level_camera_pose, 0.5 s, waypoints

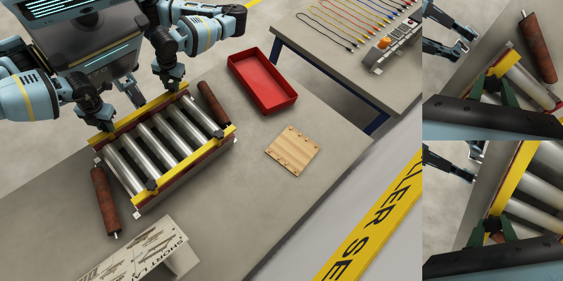R -350 765 473, 0 100 0, 98 -1 -19, 33. L -133 764 664, 1 100 0, 94 0 -34, 33. Base. Camera 1716, 3 87 49, 100 -3 0
R412691368500600500598499481033 L467691416501600500594500466033 B500500500

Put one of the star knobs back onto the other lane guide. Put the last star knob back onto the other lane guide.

R412692368500600500595500470052 L467692416500600500589500455052
